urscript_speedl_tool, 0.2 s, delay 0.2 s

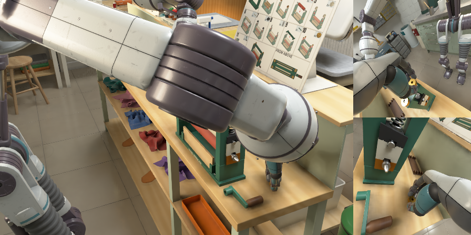R 257 655 826, 1 100 0, 20 0 98, 18, tips 22 39 152, 34 77 154, 9 78 154. L -11 419 1132, 0 100 1, 18 0 98, 19, tips 21 -38 153, 34 -77 155, 9 -76 154. Base. Camera 672, -2 47 88, 100 4 0

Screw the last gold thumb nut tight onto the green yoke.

speedl(in_tool([0.002, 0.012, -0.167, 0.00, 0.00, -0.19]), a=5) # right
rq_move(248) # right
set_thumb([0.000, 0.000, 0.000]) # right
set_index([0.000, 0.000, 0.000]) # right
set_middle([0.000, 0.000, 0.000]) # right
speedl(in_tool([-0.003, -0.002, 0.038, 0.02, 0.01, 0.00]), a=5) # left
rq_move(247) # left
set_thumb([0.000, 0.000, 0.000]) # left
set_index([0.000, 0.000, 0.000]) # left
set_middle([0.000, 0.000, 0.000]) # left
set_base([0.000, 0.000, 0.00])
